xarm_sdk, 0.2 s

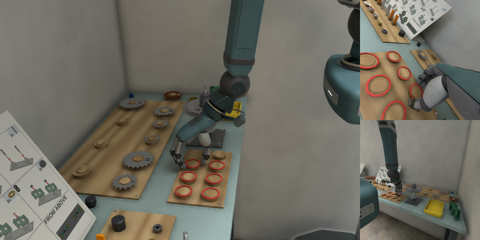R 488 171 17, 2 1 -100, 94 33 2, 40, tips 15 18 125, 24 73 125, 7 73 125. Base. Camera 317 952 533, 22 -87 -44, -97 -22 -5
arm.set_servo_cartesian([488.1, 170.8, 17.4, 179.0, -0.2, 109.5])
arm.set_gripper_position(351)
arm.move_thumb(15.0, 18.5, 124.5)
arm.move_index(23.8, 73.1, 125.3)
arm.move_middle(6.7, 73.1, 125.5)
base.move(0.0, 0.0, 0.0)

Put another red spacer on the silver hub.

arm.set_servo_cartesian([488.1, 170.7, 17.3, 179.0, -0.3, 109.6])
arm.set_gripper_position(197)
arm.move_thumb(16.0, 27.7, 123.0)
arm.move_index(23.2, 69.5, 124.8)
arm.move_middle(6.7, 68.6, 123.9)
base.move(-0.2, 0.0, 0.0)
